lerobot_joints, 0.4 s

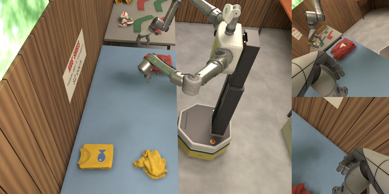R joints 103 54 -119 112 48 -40 93, 689 -133 223, 0 1 -100, 98 22 0, 39, tips 14 23 134, 25 78 135, 6 79 135, -12 79 132. L joints 75 84 -72 110 129 -60 -56, 558 309 263, 0 0 -100, -4 100 0, 26, tips 15 -29 134, 25 -72 136, 7 -72 135, -11 -72 132. Torso joints 743. Base. Camera 356 1665 1590, 10 -66 -74, -98 -20 4
{"right_j1.pos": 103.2, "right_j2.pos": 54.4, "right_j3.pos": -118.8, "right_j4.pos": 112.1, "right_j5.pos": 47.9, "right_j6.pos": -39.7, "right_j7.pos": 93.1, "right_grip.pos": 38, "right_thumb_x.pos": 14.0, "right_thumb_y.pos": 23.0, "right_thumb_z.pos": 134.1, "right_index_x.pos": 24.9, "right_index_y.pos": 78.1, "right_index_z.pos": 135.1, "right_middle_x.pos": 6.4, "right_middle_y.pos": 78.6, "right_middle_z.pos": 135.3, "right_ring_x.pos": -11.5, "right_ring_y.pos": 79.1, "right_ring_z.pos": 131.5, "left_j1.pos": 74.7, "left_j2.pos": 84.3, "left_j3.pos": -72.4, "left_j4.pos": 109.8, "left_j5.pos": 128.5, "left_j6.pos": -59.7, "left_j7.pos": -55.9, "left_grip.pos": 25, "left_thumb_x.pos": 15.1, "left_thumb_y.pos": -29.2, "left_thumb_z.pos": 134.0, "left_index_x.pos": 24.6, "left_index_y.pos": -71.6, "left_index_z.pos": 135.6, "left_middle_x.pos": 6.6, "left_middle_y.pos": -71.9, "left_middle_z.pos": 135.1, "left_ring_x.pos": -11.4, "left_ring_y.pos": -72.2, "left_ring_z.pos": 131.6, "t1.pos": 743.0, "forward.pos": 0.0, "left.pos": 0.0, "turn_left.pos": 0.0}

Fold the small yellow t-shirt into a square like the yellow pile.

{"right_j1.pos": 103.3, "right_j2.pos": 54.6, "right_j3.pos": -118.8, "right_j4.pos": 112.6, "right_j5.pos": 47.7, "right_j6.pos": -40.0, "right_j7.pos": 93.3, "right_grip.pos": 38, "right_thumb_x.pos": 13.8, "right_thumb_y.pos": 23.5, "right_thumb_z.pos": 134.1, "right_index_x.pos": 24.9, "right_index_y.pos": 78.0, "right_index_z.pos": 135.1, "right_middle_x.pos": 6.3, "right_middle_y.pos": 78.0, "right_middle_z.pos": 135.3, "right_ring_x.pos": -11.5, "right_ring_y.pos": 78.6, "right_ring_z.pos": 131.4, "left_j1.pos": 74.8, "left_j2.pos": 84.5, "left_j3.pos": -72.4, "left_j4.pos": 110.2, "left_j5.pos": 128.6, "left_j6.pos": -59.6, "left_j7.pos": -55.7, "left_grip.pos": 26, "left_thumb_x.pos": 15.4, "left_thumb_y.pos": -29.3, "left_thumb_z.pos": 134.1, "left_index_x.pos": 24.6, "left_index_y.pos": -71.6, "left_index_z.pos": 135.6, "left_middle_x.pos": 6.4, "left_middle_y.pos": -72.4, "left_middle_z.pos": 135.1, "left_ring_x.pos": -11.4, "left_ring_y.pos": -72.6, "left_ring_z.pos": 131.3, "t1.pos": 743.0, "forward.pos": 25.5, "left.pos": 101.5, "turn_left.pos": 8.9}
